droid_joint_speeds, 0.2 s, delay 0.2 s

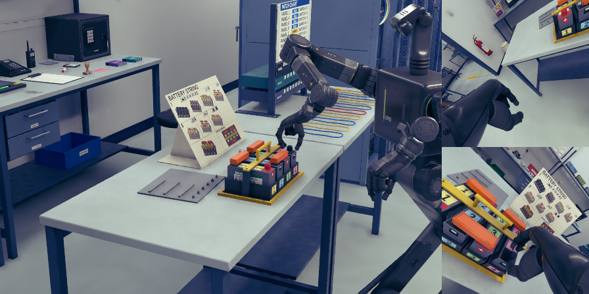R joints 117 25 -113 122 79 -99 136, 402 -138 122, -2 -7 -100, 70 -71 3, 34, tips 15 22 124, 24 71 125, 7 71 125, -10 40 65, -21 39 59. L joints 72 97 -67 130 78 -58 28, 366 371 128, 0 0 -100, -99 17 0, 6, tips 16 -32 124, 16 -62 126, 6 -43 74, -10 -40 66, -22 -39 59. Torso joints 301. Base. Camera 1294 1725 792, -31 -90 -31, -95 32 0

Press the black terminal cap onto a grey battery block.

[0.41, 0.62, 0.00, 0.36, -0.07, 0.19, -0.73, 0.65, 0.000, 0.000, 0.000, 0.000, 0.000, 0.000, 0.000, 0.000, 0.000, 0.000, 0.000, 0.000, 0.000, 0.000, 0.000, 0.00, -0.01, 0.00, 0.01, -0.01, -0.01, 0.02, 0.94, 0.000, 0.000, 0.000, 0.000, 0.000, 0.000, 0.000, 0.000, 0.000, 0.000, 0.000, 0.000, 0.000, 0.000, 0.000, 0.002, 0.000, 0.000, 0.00]
